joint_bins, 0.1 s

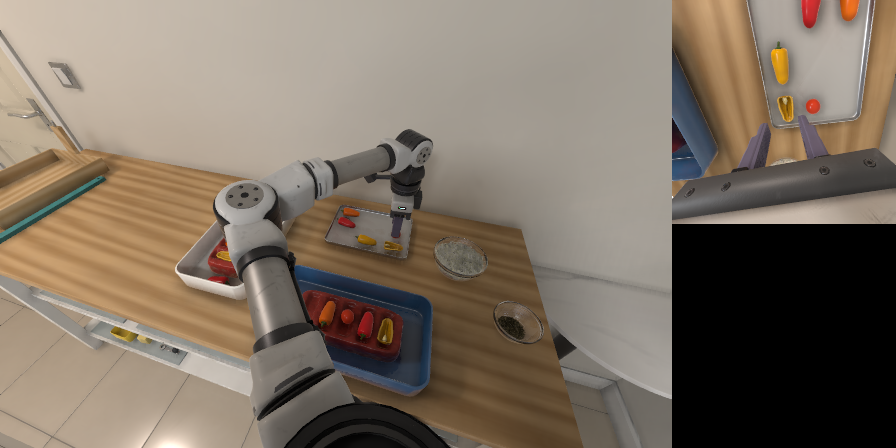R joints -46 97 90 90 83 90 42, 794 8 68, -1 0 -100, 100 6 -1, 40. Torso joints 673. Base. Head 16 43. Camera 250 22 560, 70 20 -68, 27 -96 0

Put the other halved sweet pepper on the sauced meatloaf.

128 127 129 128 129 127 129 95 128 128 128 128 128 128
